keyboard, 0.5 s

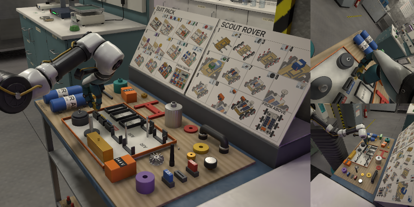R -210 483 1047, 6 100 7, -69 -1 73, 18, tips 15 31 124, 24 60 124, 6 68 125, -10 43 56, -22 42 51. Base. Camera 535, 0 42 91, 100 0 0

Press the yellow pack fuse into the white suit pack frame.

> d2 f7 w1 q1 x15
